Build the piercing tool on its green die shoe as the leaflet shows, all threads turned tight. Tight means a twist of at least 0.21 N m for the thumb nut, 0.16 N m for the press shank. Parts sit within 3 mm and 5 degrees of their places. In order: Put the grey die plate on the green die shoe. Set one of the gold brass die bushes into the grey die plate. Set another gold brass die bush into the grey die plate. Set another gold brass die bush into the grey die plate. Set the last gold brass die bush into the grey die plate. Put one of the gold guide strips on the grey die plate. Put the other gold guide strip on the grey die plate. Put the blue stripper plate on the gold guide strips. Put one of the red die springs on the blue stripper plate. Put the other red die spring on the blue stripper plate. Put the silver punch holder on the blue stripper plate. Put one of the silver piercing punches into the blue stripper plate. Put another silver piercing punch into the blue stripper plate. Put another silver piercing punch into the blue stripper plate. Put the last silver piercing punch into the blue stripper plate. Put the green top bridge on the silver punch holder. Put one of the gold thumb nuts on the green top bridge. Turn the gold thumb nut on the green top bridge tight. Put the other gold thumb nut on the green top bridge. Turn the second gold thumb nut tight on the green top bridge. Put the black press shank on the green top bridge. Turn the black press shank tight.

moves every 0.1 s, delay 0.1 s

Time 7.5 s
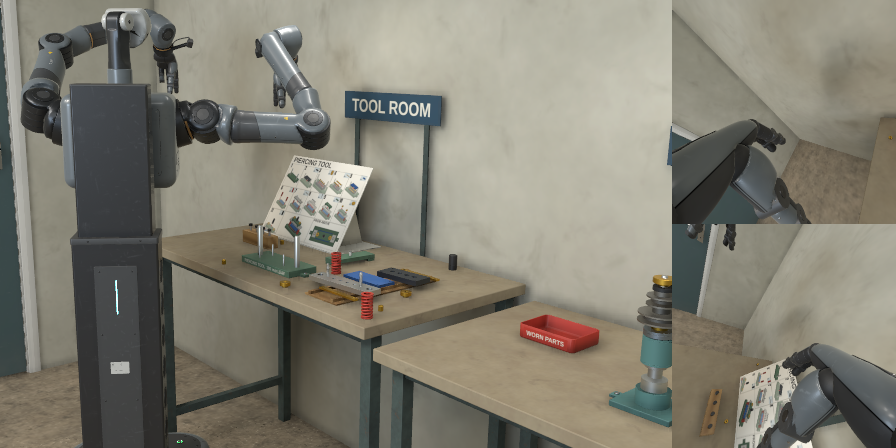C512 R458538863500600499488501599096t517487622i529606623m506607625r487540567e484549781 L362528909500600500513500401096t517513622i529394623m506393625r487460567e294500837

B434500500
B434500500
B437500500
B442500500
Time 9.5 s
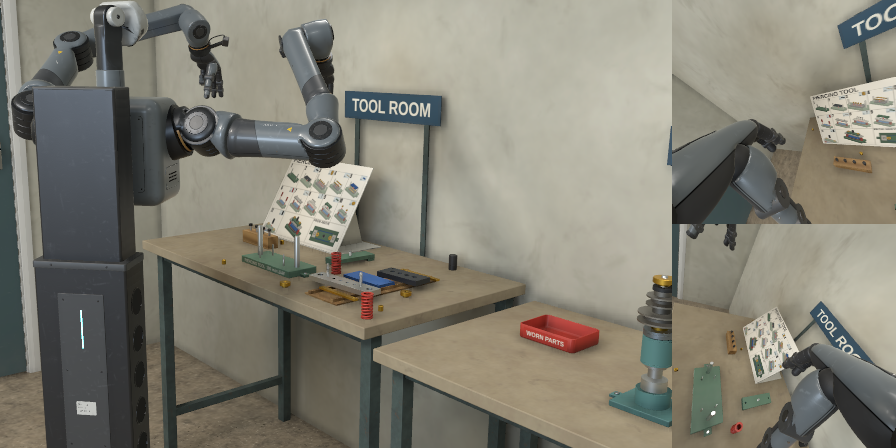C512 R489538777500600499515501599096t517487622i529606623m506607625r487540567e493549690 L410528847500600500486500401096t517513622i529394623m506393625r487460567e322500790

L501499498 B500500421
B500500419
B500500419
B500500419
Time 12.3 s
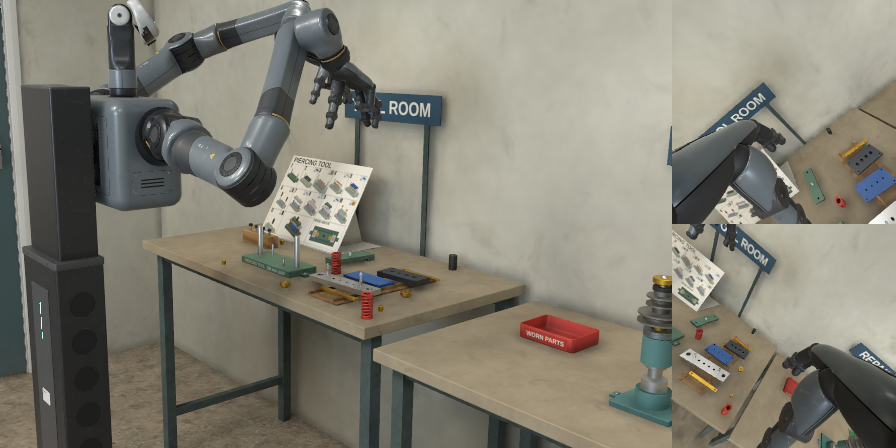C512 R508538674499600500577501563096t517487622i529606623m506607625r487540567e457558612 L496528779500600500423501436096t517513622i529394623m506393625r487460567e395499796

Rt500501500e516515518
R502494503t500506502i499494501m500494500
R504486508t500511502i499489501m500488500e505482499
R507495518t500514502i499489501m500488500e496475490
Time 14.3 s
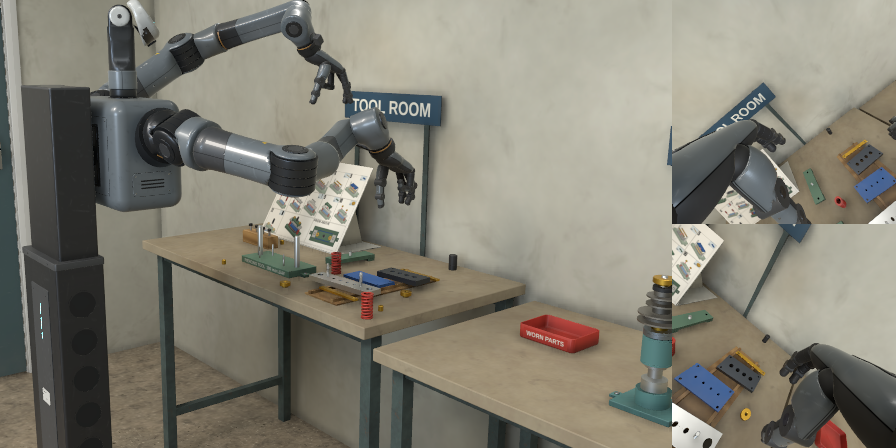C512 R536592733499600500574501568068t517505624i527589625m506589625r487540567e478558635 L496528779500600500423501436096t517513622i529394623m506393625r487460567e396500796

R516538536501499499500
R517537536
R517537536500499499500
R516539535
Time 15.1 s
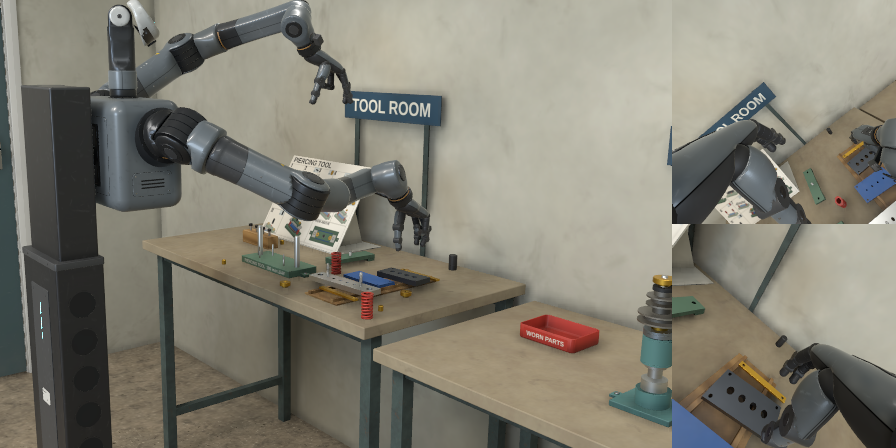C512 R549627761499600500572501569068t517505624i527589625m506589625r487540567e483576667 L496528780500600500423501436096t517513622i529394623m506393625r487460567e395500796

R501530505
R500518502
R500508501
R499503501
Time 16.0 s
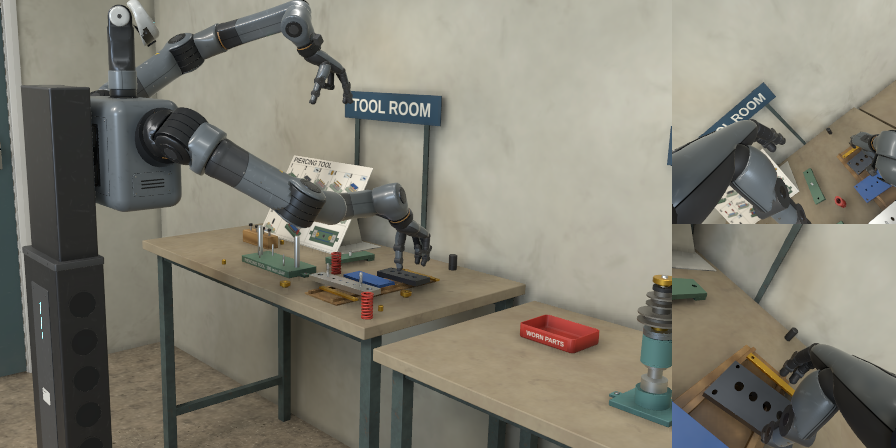C512 R550639763500600500572500570068t517505624i527589625m506589625r487540567e480581673 L496528779500600500423500436096t517513622i529394623m506393625r487460567e396500796

R489516506
R495516503t500503500i500498500m500497500
R498512501t500505500i500495500m500495500
R499506500m500495500
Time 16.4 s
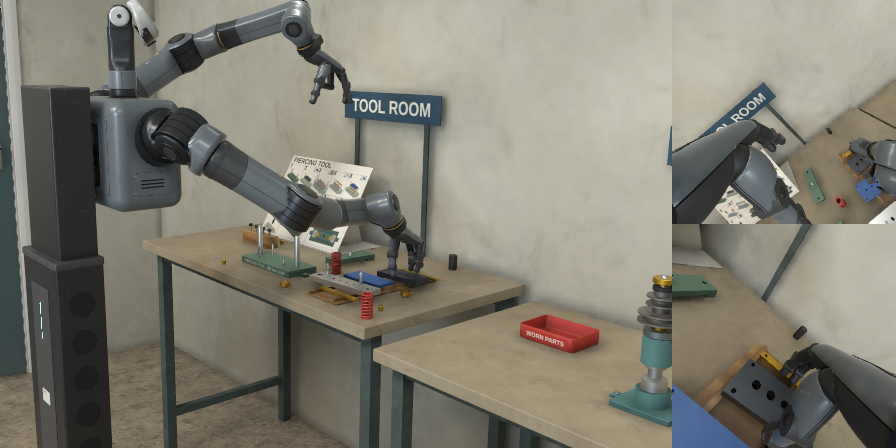C512 R546645766500600500572500570067t517505624i527589625m506589625r487540567e478584674 L496528779500600500423501436096t517513622i529394623m506393625r487460567e396500796

R500503500t500505500i500495500m500495500
R500501500t500499500i500495500m500495500
Rt500499500i500495500m500495500
Rt500501500i500501500m500499500
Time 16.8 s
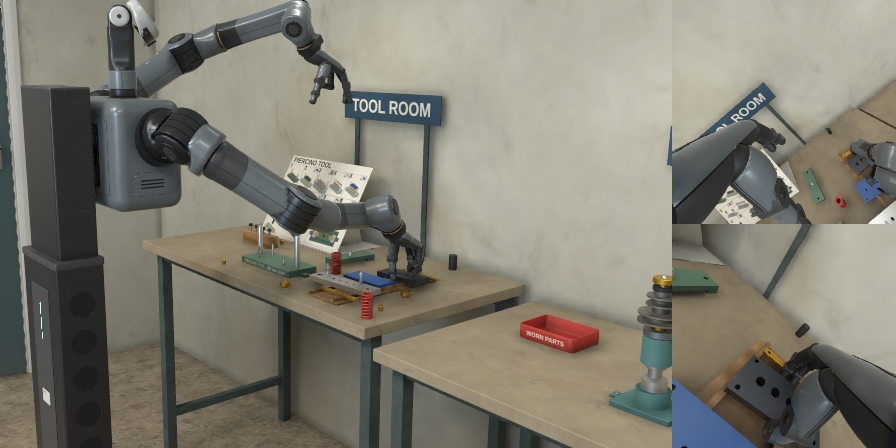C512 R546647765500600500572500570058t517508624i527583625m506583625r487540567e478585675 L496528779500600500423501436096t517513622i529394623m506393625r487460567e396500796

Rt501517499i500494500m500494499r500500499
Rt502533495i499487499m500487497r500500497
Rt503543490i498480497m500481495
Rt503540490r500500497
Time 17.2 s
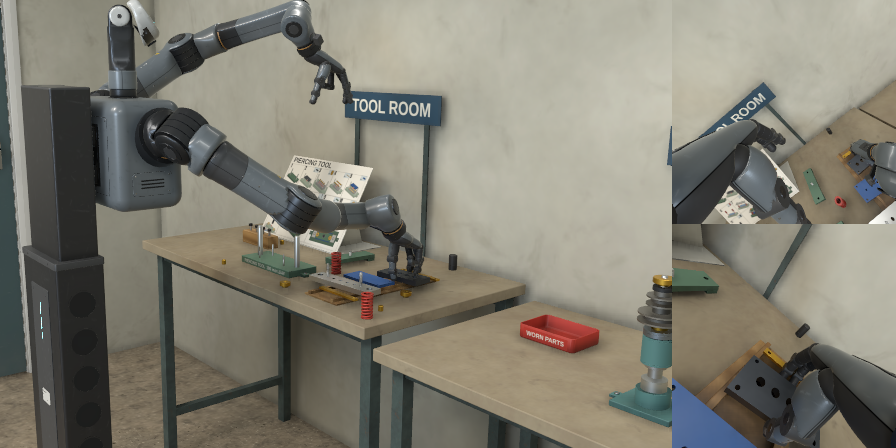C512 R546647765500600500572500570055t517510624i527582625m506582625r487540566e478585675 L496528779500600500423501436096t517513622i529394623m506393625r487460567e396500796

R500498501t504541489i498478496m500478494r500500497
R500496500r500500497
R500488500t504541489r500500497e505492496
R500476500e507489494
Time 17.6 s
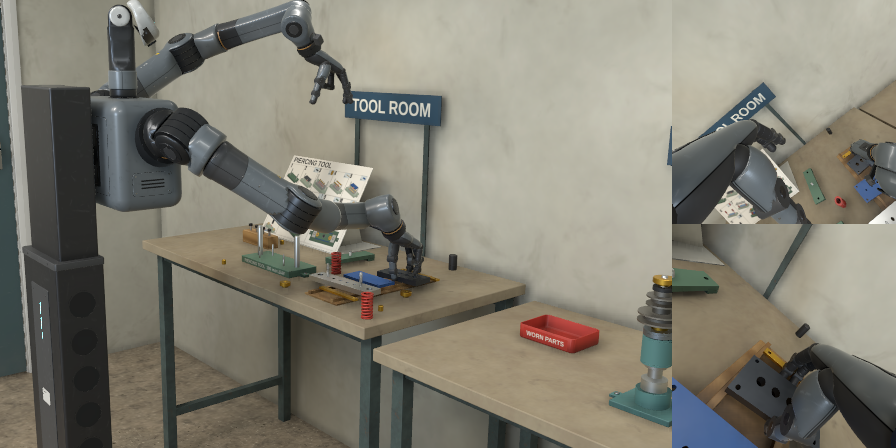C512 R546647765500600500572500570054t517511624i527581625m506582625r487540562e478585675 L496528780500600500423500436096t517513622i529394623m506393625r487460567e396500796

R497461502r500501497
R489450504
R481448509500500500500
R471454514r500501498
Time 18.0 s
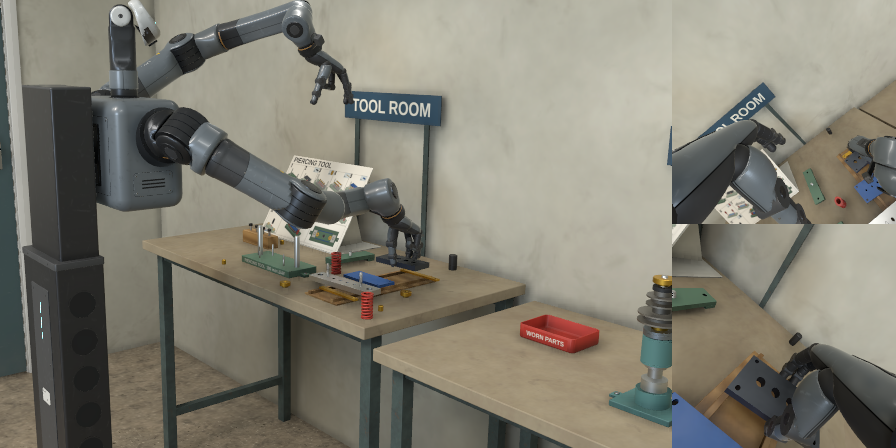C512 R544634766500600500572500570054t516511624i527581625m506581625r487541558e481580671 L497528780500600500423500436096t517513622i529394623m506393625r487460567e396500796

R462466518500501500500
R456477520
R452487522500501501500
R451492522500501501500
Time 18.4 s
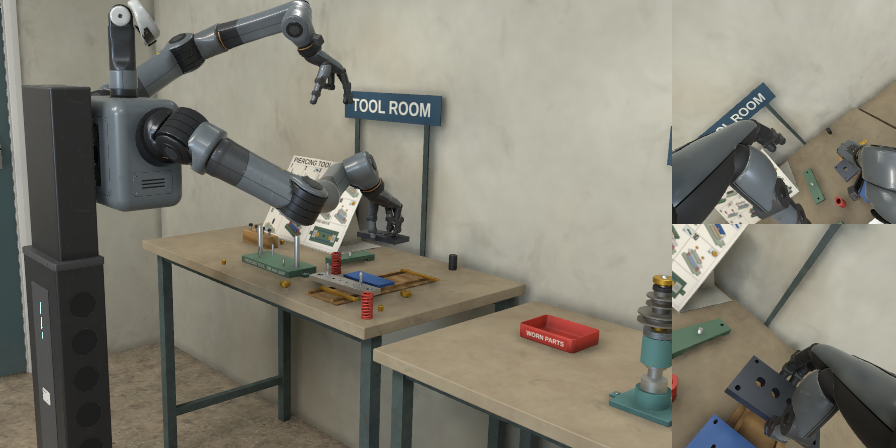C512 R529620773500600500572500569054t516511624i527581625m506581625r487542557e481579671 L496528780500600500423500436096t517513622i529394623m506393625r487460567e396500796

R451495522500501500500e496507514
R451495523500502500500e495507516
R451495523e494507519
R451495523500501501500e492507521
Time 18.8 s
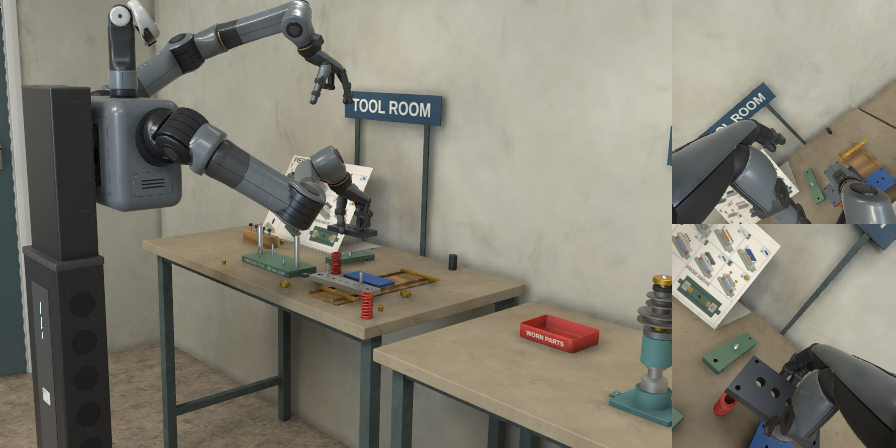C512 R508618783500600500574500567054t516511624i527581625m506581625r487542556e479583677 L496528780500600500423500436096t517513622i529394623m506393625r487460567e396500796

R451496522e491507523
R451495522500501500500e490507525
R451495522500501500500e489506527
R451495522500501500500t505541489r500501500e488504528
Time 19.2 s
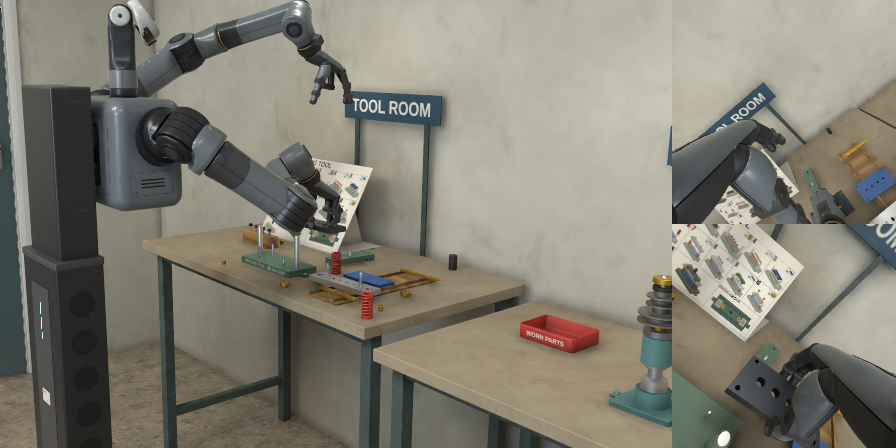C512 R487617793499600500575500566054t516511624i527581625m506581625r487542556e475587687 L496528780500600500423500436096t517513622i529394623m506393625r487460567e396500796

R452499522500501500500e486504528
R453504522501501501500e483505528
R460515518500501501500e483507521
R471528513500501500500e484509513
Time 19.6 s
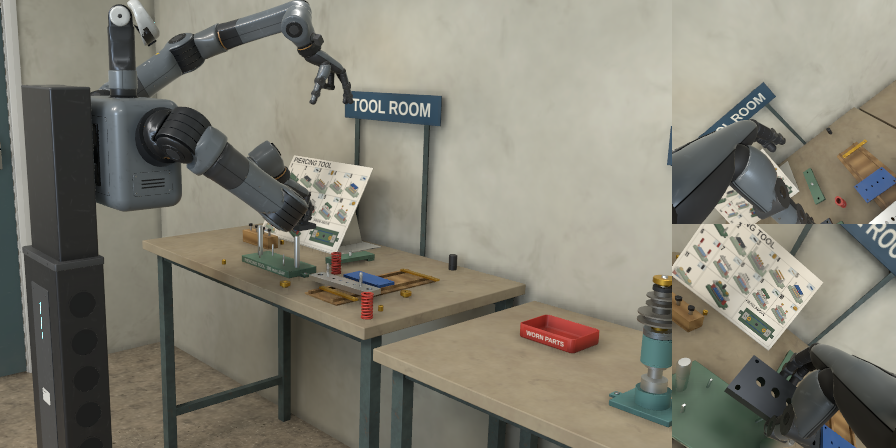C512 R466618803499600501576500564054t517511624i527581625m506581625r486543556e468589699 L496528780500600500423500436096t517513622i529394623m506393625r487460567e396500796

R483533507e488509505
R493526502e493507499
R498515499e497504498
R500506499e499502498
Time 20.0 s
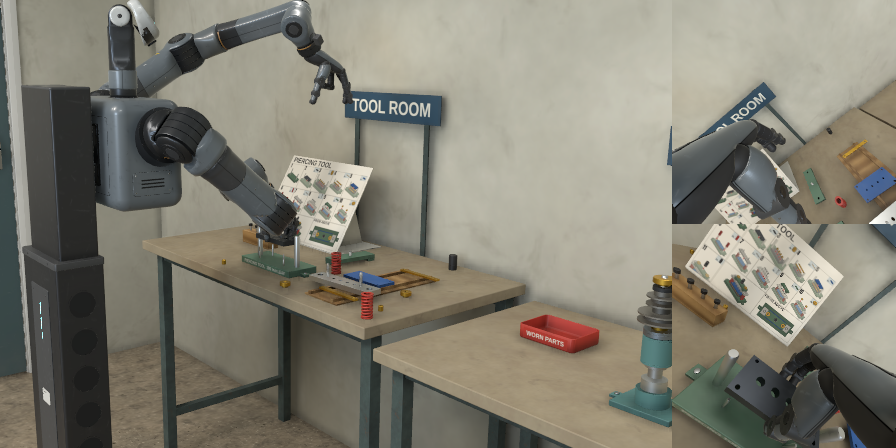C512 R457631807499600501577500564054t517511624i527581625m506581625r486543556e463592703 L496528780500600500423500436096t517513622i529394623m506393625r487460567e396500796

R500500500e500500499
Re501499500
hold
hold
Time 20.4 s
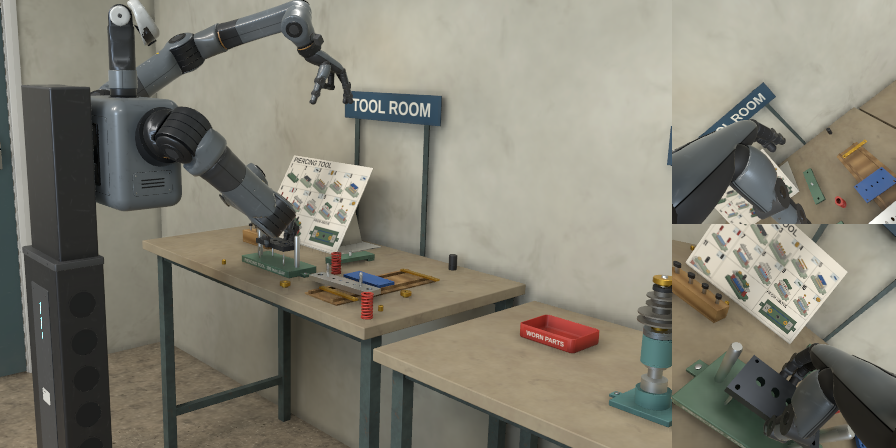C512 R457634807499600501577500564054t517511624i527581625m506581625r486543556e462593702 L496528780500600500423500436096t517513622i529394623m506393625r487460567e396500796

hold
hold
R499496499
R499495499
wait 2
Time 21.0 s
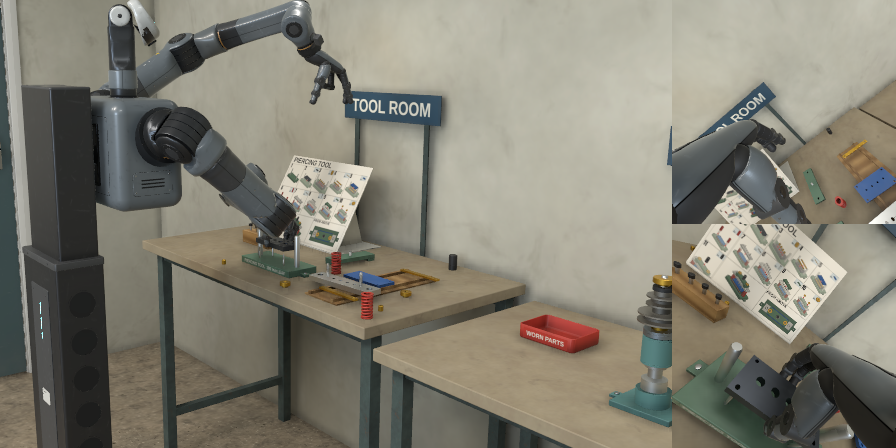C512 R457633807499600501577500564054t517511624i527581625m506581625r486543556e462593702 L496528780500600500423500436096t517513622i529394623m506393625r487460567e396500796

R499497499
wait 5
R501501499
R501505499499499499500
R500506499
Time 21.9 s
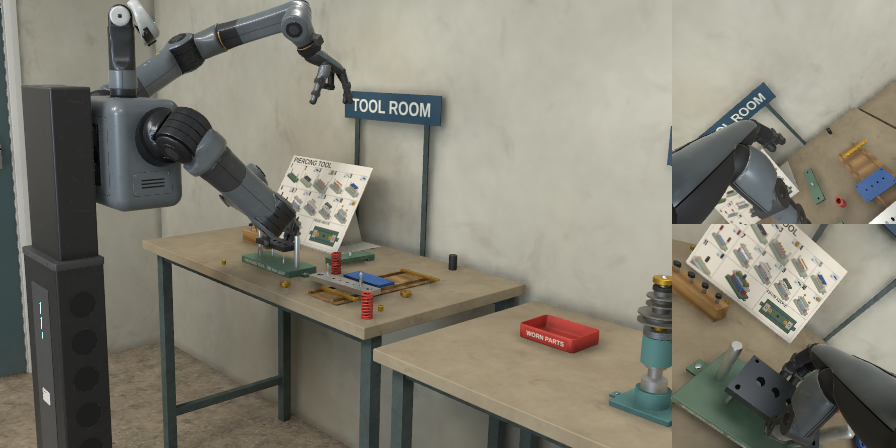C512 R457634806499600501577500564054t517511624i527581625m506581625r486543556e462593702 L496528780500600500423500436096t517513622i529394623m506393625r487460567e396500796

R499504500
hold
R499498499
hold
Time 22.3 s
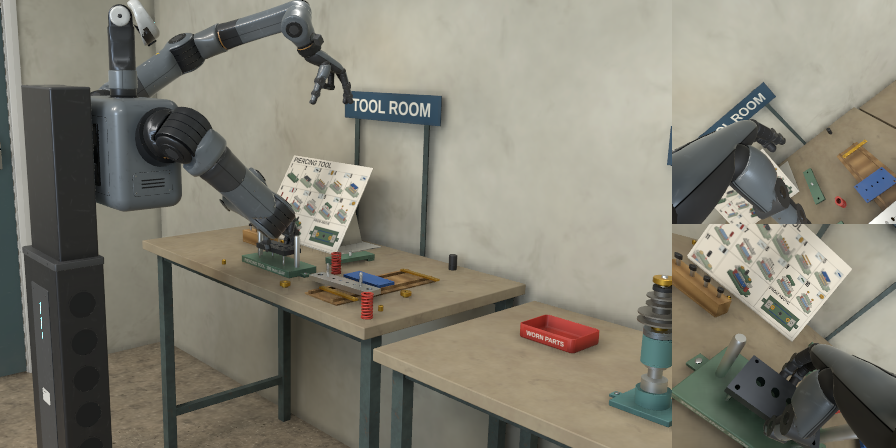C512 R457637806500600500576500564054t517511624i527581625m506581625r486543556e462594702 L496528780500600500423500436096t517513622i529394623m506393625r487460567e396500796

hold
hold
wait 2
R500506499
R500514499
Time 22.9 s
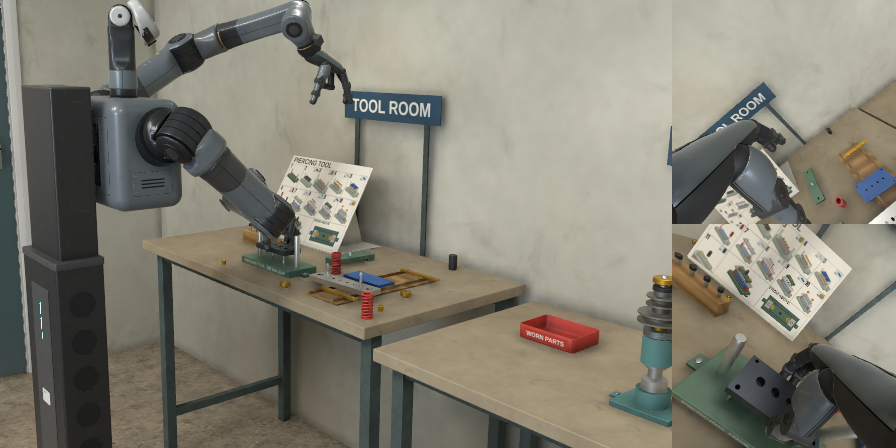C512 R457637806500600500576500564054t517511624i527581625m506581625r486543556e462594702 L496528780500600500423500436096t517513622i529394623m506393625r487460567e396500796

R500514499
R500511500t503532493i499483497m500484496
R500506500t501511499i500494499m500494499
R500501499t500499500i500501500m500501500
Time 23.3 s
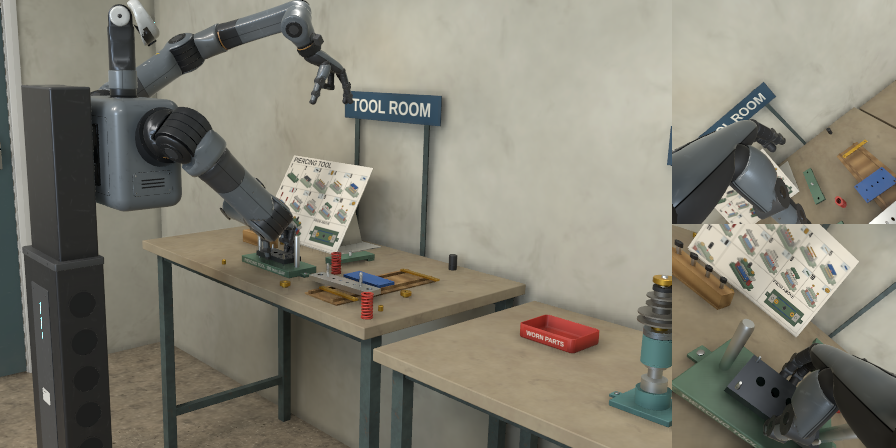C512 R457643806500600500576500564054t517511624i527581625m506581625r486543556e460595701 L496528780500600500423500436096t517513622i529394623m506393625r487460567e396500796

R499497499t500499500i500502500
Rt500499500i500502500m500502500
Rt500499500i500502500m500502500
Rt500495500i501505500m500505500r500499502
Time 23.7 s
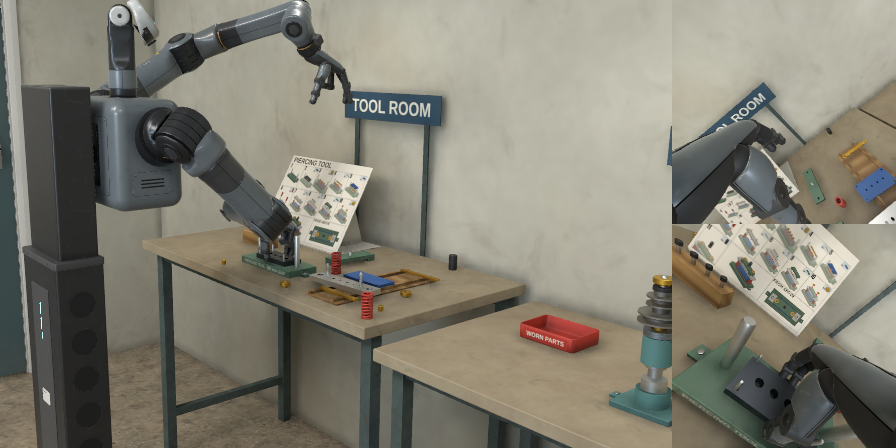C512 R457643806500600500576500564059t517508624i527583625m506583625r486543556e460595701 L496528779500600500423501436096t517513622i529394623m506393625r487460567e396500796

Rt500494500i501509500m500508500r500499505
Rt500496500i501506500m500506500r500497506
Rt500499500i500501500m500501500r500498506
Rt500501500r500499505
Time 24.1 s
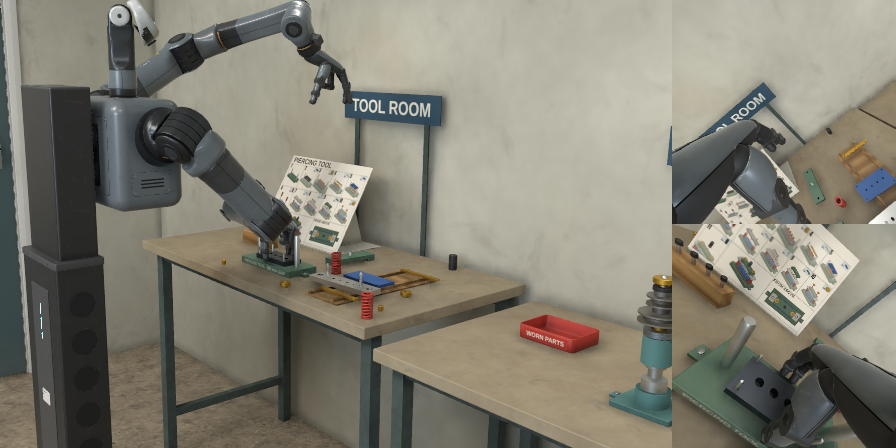C512 R457644806500600500576500564071t517503624i528591625m506590625r487541561e460595701 L496528779500600500423500436096t517513622i529394623m506393625r487460567e396500796

Rr500500504
R500501500i500499500
hold
R500500500
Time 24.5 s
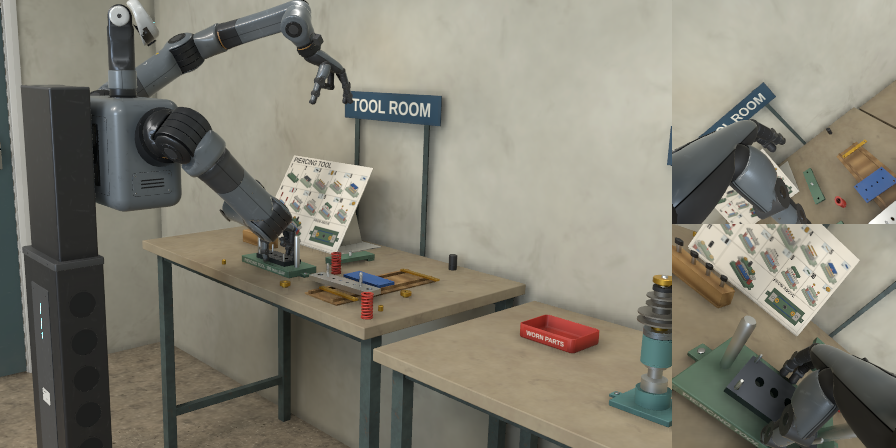C512 R457644806500600500577500564069t517504624i527589625m506589625r487540566e460595701 L496528779500600500423500436096t517513622i529394623m506393625r487460567e396500796

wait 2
L500500499
L501502496498501499500
L503506491494501498500
L506510485489502497500
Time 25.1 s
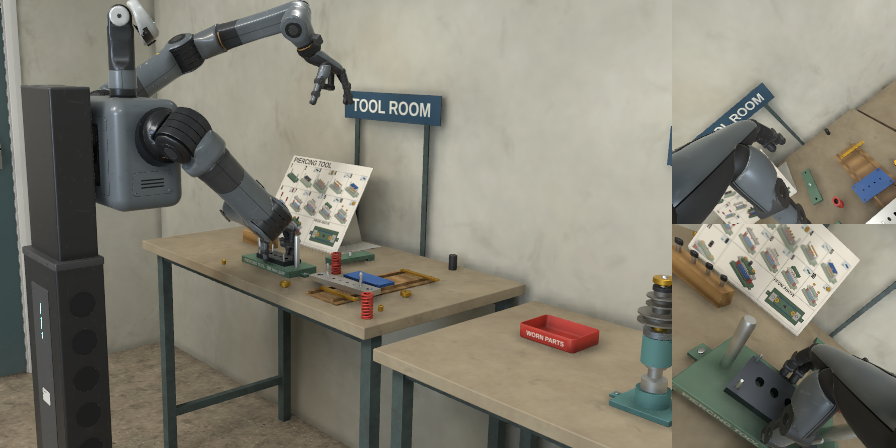C512 R457644806500600500576500564069t517504624i527589625m506589625r487540566e460595701 L496529778501600498423500437096t517513622i529394623m506393625r487460567e396500797

L507512479484503495500e500510509
L508513472479502493500e499513512
L507511465474501493500e499518515
L506507459468500492500e499522517
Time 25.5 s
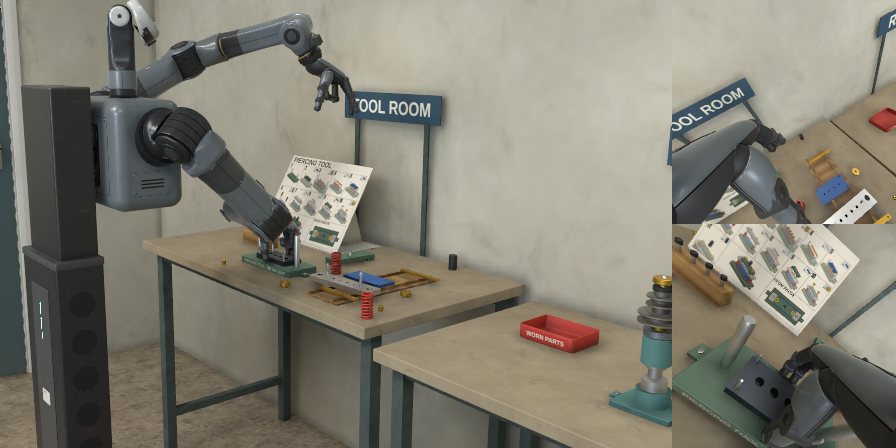C512 R457644806500600500576500564069t517504624i527589625m506589625r487540566e460596701 L500534767509595472420490441096t517513622i529394623m506393625r487460567e396505800

L504499455461498492500e497527519
L501488454454495493500e497530519
L498475458447492496500e494532520
L495462467441490499500e491536521
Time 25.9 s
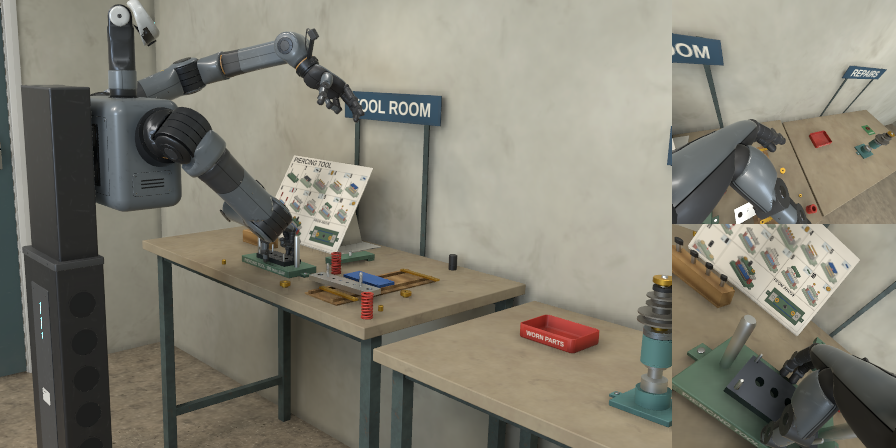C512 R457644806500600500576500564069t517504624i527589625m506589625r487540566e460596701 L502531745521560423420465451096t517513622i529394623m506393625r487460567e395515808

L492452482436489502500e490540520
L491445501431488507500e486543520
L490444523427487511500e484546518
L490448546425488514500e481547516
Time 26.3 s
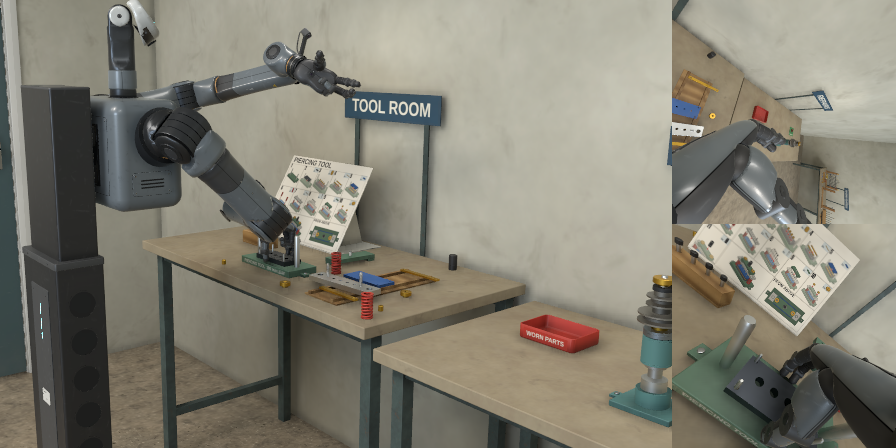C512 R457644806500600500576500564069t517504624i527589625m506589625r487540566e460596701 L499506740537473411430429492096t517513622i529394623m506393625r487460567e391531816

L489459566423490516500e476546514
L488475582421491518500e474546511
L486494592421492519500e471547508
L482515595421492519500e470546504
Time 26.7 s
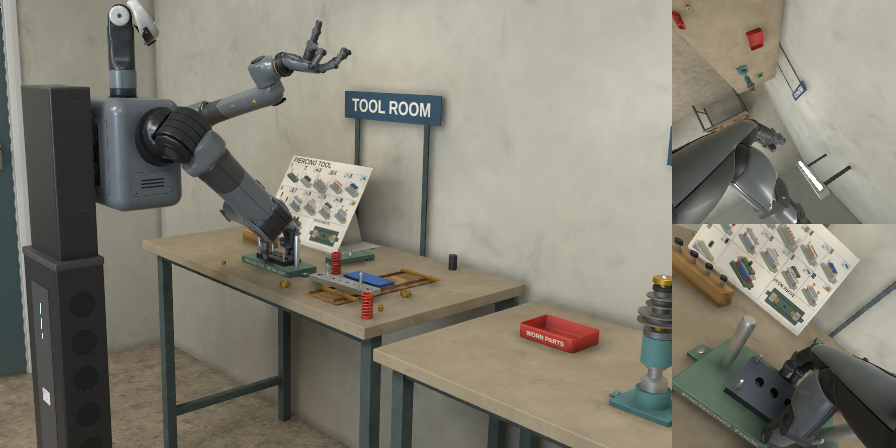C512 R457644806500600500576500564069t517504624i527589625m506589625r487540566e460595701 L495490773561422488443446562096t517513622i529394623m506393625r487460567e380550823

L478535592422492518500e467544501
L474553583424492517500e464540499
L469565571427491515500e462536497
L464572560431488514500e463531495
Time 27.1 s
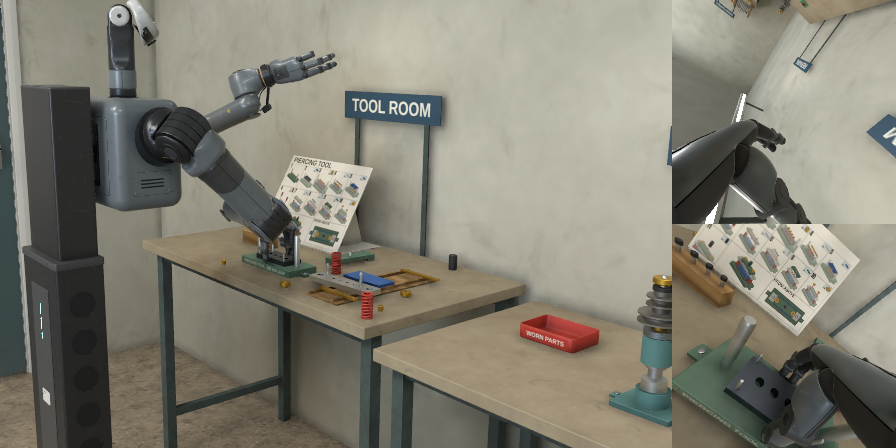C512 R457644806500600500576500564069t517504624i527589625m506589625r487540566e460595701 L485509813574476563440520578096t517513622i529394623m506393625r487460567e365567824

L460575551436485514500e464524494
L456574543442482514500e464517495
L453570533448480515500e466511495
L451565522454479515500e468507495
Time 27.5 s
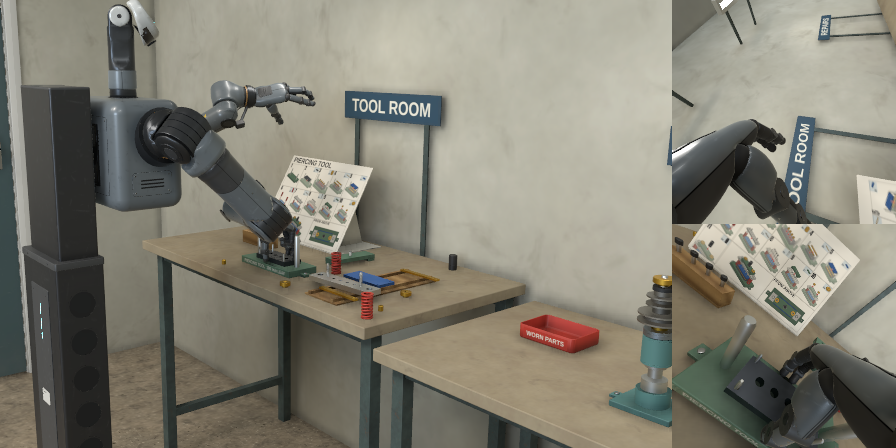C512 R457644806500600500576500564069t517504624i527589625m506589625r487540566e460596701 L467543835555554564420556522096t517513622i529394623m506393625r487460567e349578822

L450559512460479514500e470505495
L451552504465480514500e472503495
L454545498470481514500e476501496
L457537495475482513500e479499496
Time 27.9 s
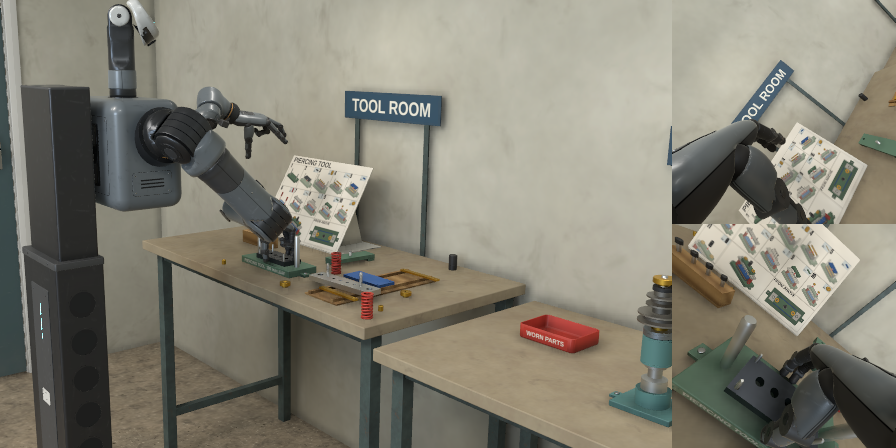C512 R457644806500600500576500564069t517504624i527589625m506589625r487540566e460595701 L445569838526591532412536468096t517513622i529394623m506393625r487460567e335581819

L462530494479484512500e482499496
L467523493483487510500e485499496
L473518493487489509500e488498498
L480513494491492507500e492497499
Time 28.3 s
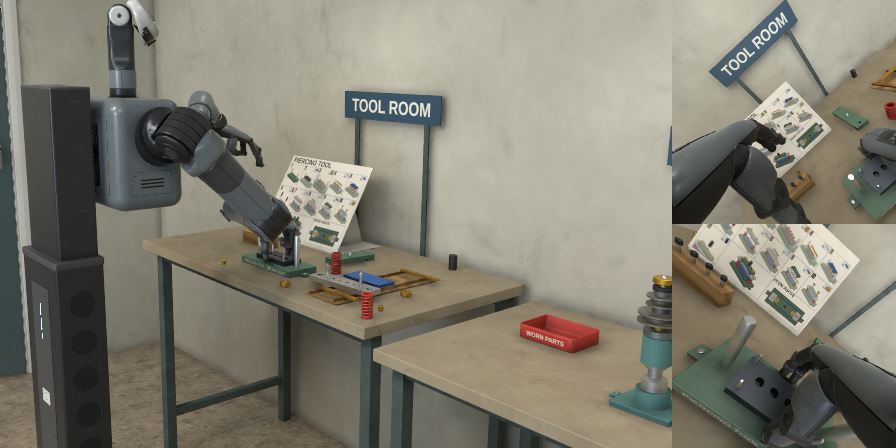C512 R457644806500600500576500564069t517504624i527589625m506589625r487540566e460595701 L428582834507600507419509443096t517513622i529394623m506393625r487460567e326581817

L487508496495495505500
L493503498498497503500
hold
hold
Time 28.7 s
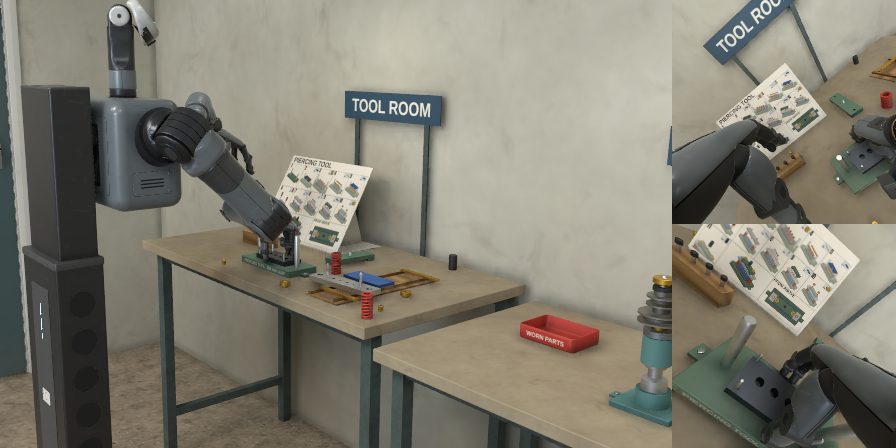C512 R457644806500600500576500564069t517504624i527589625m506589625r487540566e460595701 L423585832500600500423500436096t517513622i529394623m506393625r487460567e324581816

hold
R500488500 Lt500496501i500504501m500504500
R501474499e508493501 L500502499t500490502i499509501m500510500
R505462494500499500500e514489497 L497512494t500489501i499511501m500512500
R512456489500497500500 L495524488500500499500t500488501i499512500m500512500
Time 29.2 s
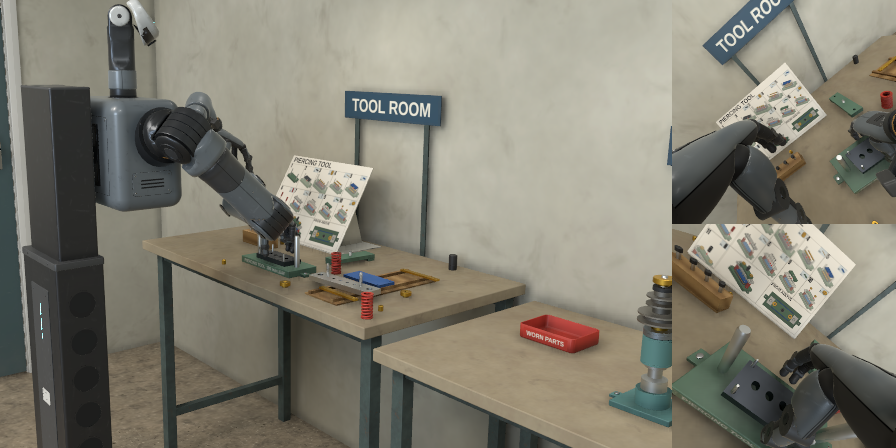C512 R457639806500600500576500564069t517504624i527589625m506589625r487540566e462594701 L423586832500600500423500436094t517509623i529399625m506397625r487460567e324581817

R519459482500495500500 L493535483t500488500i499512500m500512500
R526464475500493500500 L491543479501500498500t500488500i499512500m500512500
R531471470499492500500 L491546477502500498500t500488500i499512500m500512500
R533477468499492500500 L491547478t500489500i499512500m500512500
